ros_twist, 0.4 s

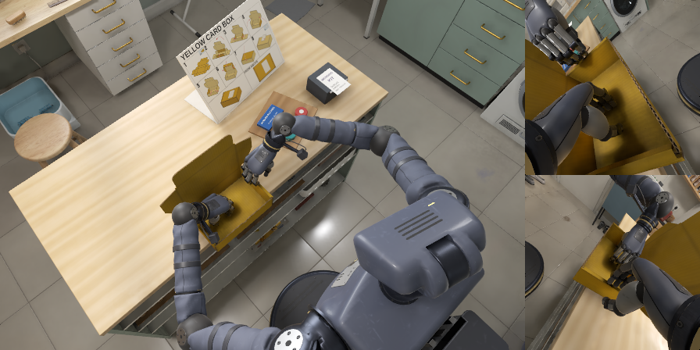R 524 -63 948, 1 4 -100, -2 100 4, 28, tips 15 24 124, 21 66 124, 4 68 124, -12 70 122, -27 72 109. L 523 112 878, 1 3 -100, -6 100 3, 37, tips 15 -21 125, 20 -73 125, 4 -73 125, -12 -73 122, -27 -75 109. Base. Camera 124 260 2025, 34 -28 -90, -66 -75 -1

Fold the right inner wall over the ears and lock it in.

right_twist: {linear: {x: 0.000, y: 0.008, z: 0.050}, angular: {x: 0.00, y: 0.00, z: 0.00}}
right_gripper: {position: 0.036}
right_thumb: {thumb_x: 0.000, thumb_y: 0.000, thumb_z: 0.000}
right_index: {index_x: 0.000, index_y: 0.006, index_z: -0.001}
right_middle: {middle_x: 0.000, middle_y: 0.000, middle_z: 0.000}
right_ring: {ring_x: 0.000, ring_y: 0.000, ring_z: 0.000}
right_little: {little_x: 0.000, little_y: 0.000, little_z: 0.000}
left_twist: {linear: {x: 0.000, y: 0.001, z: 0.017}, angular: {x: 0.00, y: 0.00, z: 0.00}}
left_gripper: {position: 0.042}
left_thumb: {thumb_x: 0.000, thumb_y: 0.000, thumb_z: 0.000}
left_index: {index_x: 0.002, index_y: 0.001, index_z: -0.001}
left_middle: {middle_x: 0.000, middle_y: 0.000, middle_z: 0.000}
left_ring: {ring_x: 0.000, ring_y: 0.000, ring_z: 0.000}
left_little: {little_x: 0.000, little_y: 0.000, little_z: 0.000}
cmd_vel: {linear: {x: 0.000, y: 0.000}, angular: {z: 0.000}}
